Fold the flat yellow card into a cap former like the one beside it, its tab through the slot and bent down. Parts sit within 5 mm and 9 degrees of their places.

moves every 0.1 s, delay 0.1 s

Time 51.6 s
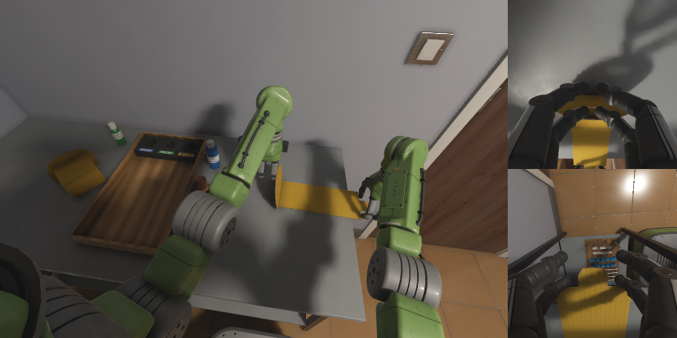C550 R593664349500600500481500402060t518462647i518538647m482538647r482462646e565612278 L511640365500600499518501598007t518511646i518488647m482489647r482511647e476595298

R500496499 L507524497
L501530498
R499497499 L499532499
L497529499
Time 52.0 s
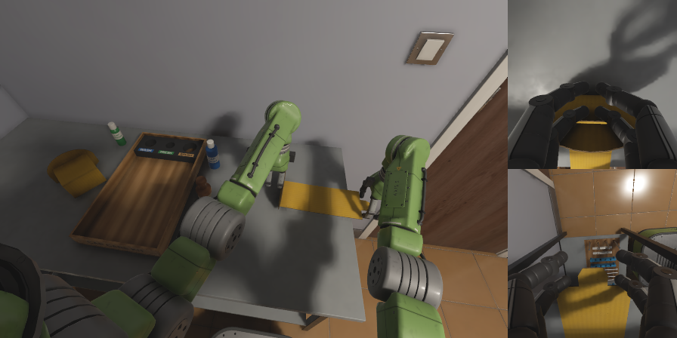C550 R593664349500600500481500402060t518462647i518538647m482538647r482462646e565612278 L515650364500600499518501598007t518511646i518488647m482489647r482511647e478601298

R499498499 L497524499
L498517499m500500499
L500511499r500501499
L500505499
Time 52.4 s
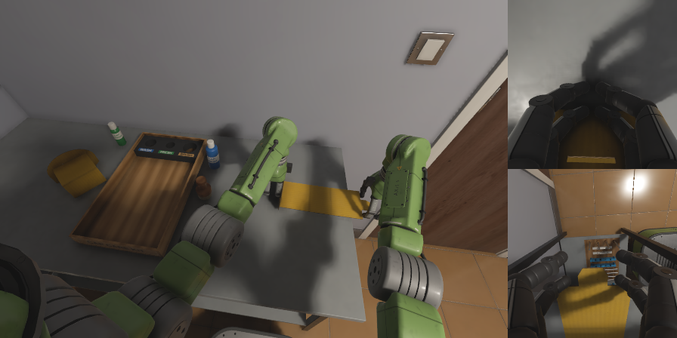C550 R593663349500600500481500402060t518462647i518538647m482538647r482462646e565611278 L515661364500600499518501598007t518511646i518488647m482489647r482511647e478607297

hold
hold
R498493501
R497486502 L500501500t501500501m500500501r500500501
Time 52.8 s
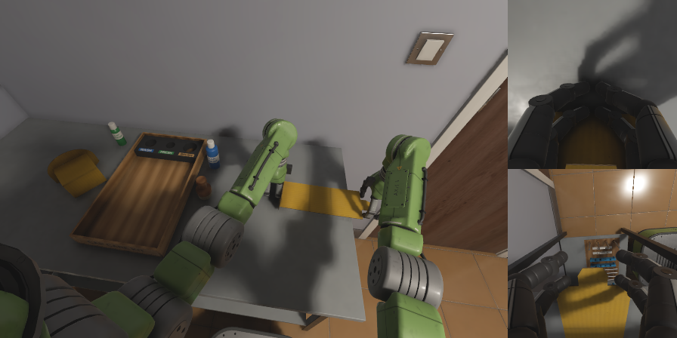C550 R593663349500600500481500402060t518462647i518538647m482538647r482462647e565611278 L515662365500600500519500598007t518511646i518489646m482489646r482511646e478607297

R494480501
R492477501 L501501499
R488475501
R484474502 L501502498t500502500
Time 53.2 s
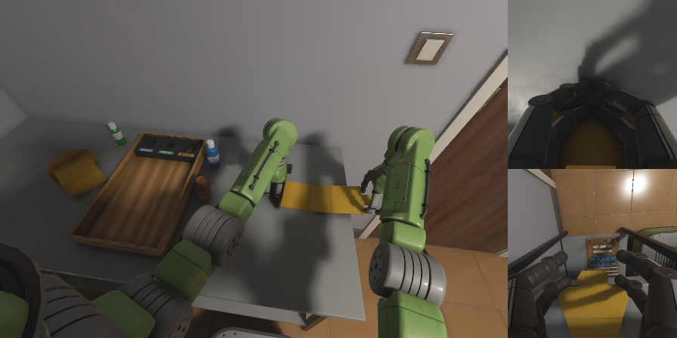C550 R592655350500600500481501402060t518462647i518538647m482538647r482462647e565608279 L515662365500600500518500598006t519510647i518488647m482489647r482511646e478607298

R481476503 L502502498
R479480503r500499500
R480483503 L502502498
R480487503 L502502498
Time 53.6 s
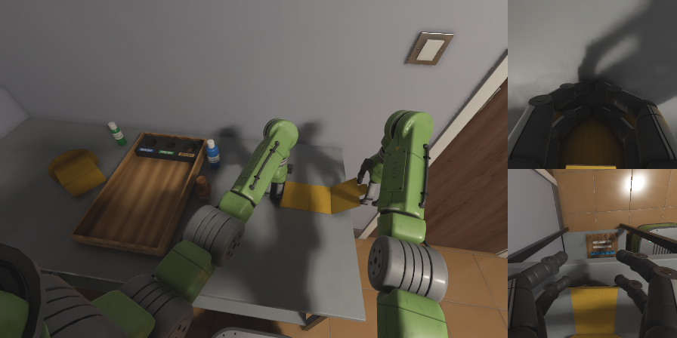C550 R585645352500600501481501402060t518462647i518538647m482538647r482462646e563602280 L515662365500600500518500598007t519511646i518489647m482489647r482511646e478607298

R478489503 Lr500501501
R476491503 Lt499501501
R477500503 Lm500499501
R480511503r500500501
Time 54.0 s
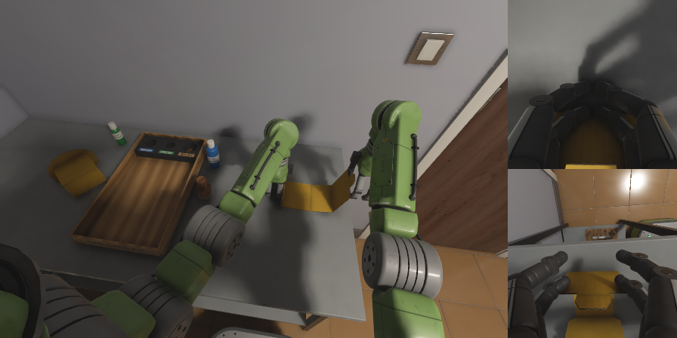C550 R575640353500600500481500402060t518462647i518538647m482538647r482461646e559600281 L516662365500600500518500598007t519512647i518489647m482489647r482511647e478607298

R486521502 Lr500502500
R492527501r500501500
R496531500500500502500
R498532500501500503500
